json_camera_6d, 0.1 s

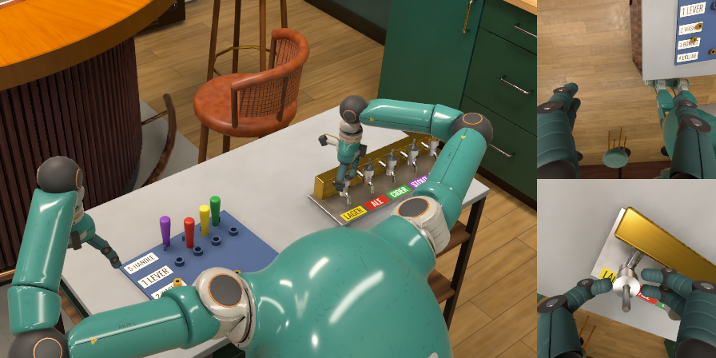R 204 9 2013, -4 78 62, 37 -57 74, 35, tips 0 -26 129, 12 25 131, -12 25 130. L -359 181 1409, -3 78 62, 87 -29 40, 126, tips 0 75 145, 12 -74 147, -12 -74 147. Base. Camera 1335, 4 -78 -62
{"right": {"position": [0.204, 0.009, 2.013], "rotation": [-0.930, -0.256, 0.264, 0.366, -0.571, 0.735], "gripper": 0.035, "thumb": [0.000, -0.026, 0.129], "index": [0.012, 0.025, 0.131], "middle": [-0.012, 0.025, 0.130]}, "left": {"position": [-0.359, 0.181, 1.409], "rotation": [-0.497, -0.548, 0.673, 0.867, -0.290, 0.405], "gripper": 0.126, "thumb": [0.000, 0.075, 0.145], "index": [0.012, -0.074, 0.147], "middle": [-0.012, -0.074, 0.147]}, "base": [0.000, 0.000, 0.000]}

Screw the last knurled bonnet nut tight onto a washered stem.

{"right": {"position": [0.204, 0.009, 2.013], "rotation": [-0.994, 0.033, -0.103, -0.101, -0.624, 0.775], "gripper": 0.033, "thumb": [0.000, -0.024, 0.129], "index": [0.012, 0.023, 0.131], "middle": [-0.012, 0.023, 0.130]}, "left": {"position": [-0.359, 0.181, 1.408], "rotation": [-0.497, -0.548, 0.673, 0.867, -0.290, 0.404], "gripper": 0.126, "thumb": [0.000, 0.075, 0.145], "index": [0.012, -0.074, 0.147], "middle": [-0.012, -0.074, 0.147]}, "base": [0.000, 0.000, 0.000]}
